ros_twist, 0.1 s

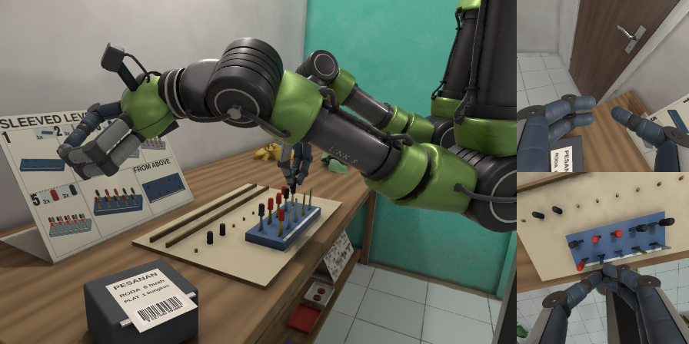R 385 42 148, 0 0 -100, -14 -99 0, 1, tips 0 -9 145, 12 9 146, -12 10 147. L 509 475 262, 65 57 -51, 75 -58 32, 20, tips 0 19 130, 12 -18 131, -12 -18 130. Base. Camera 109 739 364, 44 -86 -27, -88 -47 4

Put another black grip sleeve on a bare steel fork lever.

right_twist: {linear: {x: -0.004, y: 0.014, z: -0.074}, angular: {x: 0.00, y: 0.00, z: 0.00}}
right_gripper: {position: 0.000}
right_thumb: {thumb_x: 0.000, thumb_y: 0.000, thumb_z: 0.000}
right_index: {index_x: 0.000, index_y: 0.000, index_z: 0.000}
right_middle: {middle_x: 0.000, middle_y: 0.000, middle_z: 0.000}
left_twist: {linear: {x: 0.000, y: 0.000, z: 0.000}, angular: {x: 0.00, y: 0.00, z: 0.00}}
left_gripper: {position: 0.020}
left_thumb: {thumb_x: 0.000, thumb_y: 0.000, thumb_z: 0.000}
left_index: {index_x: 0.000, index_y: 0.000, index_z: 0.000}
left_middle: {middle_x: 0.000, middle_y: 0.000, middle_z: 0.000}
cmd_vel: {linear: {x: 0.000, y: 0.000}, angular: {z: 0.00}}
